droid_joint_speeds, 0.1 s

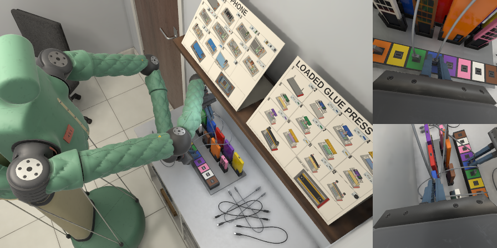R joints 73 -16 -108 58 56 -108 144, 758 259 180, 29 -65 -70, -91 -42 1, 6. L joints 51 33 -99 109 5 -93 114, 654 104 62, 65 30 -69, 42 -91 0, 15. Torso joints 915. Base. Camera 578 -699 1625, 2 54 -84, 100 -9 -3

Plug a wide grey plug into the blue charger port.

[0.00, 0.01, 0.00, 0.03, -0.01, 0.00, 0.03, 1.00, -0.01, -0.01, -0.01, 0.00, -0.04, -0.02, 0.02, 1.00, 0.001, 0.000, 0.000, 0.00]
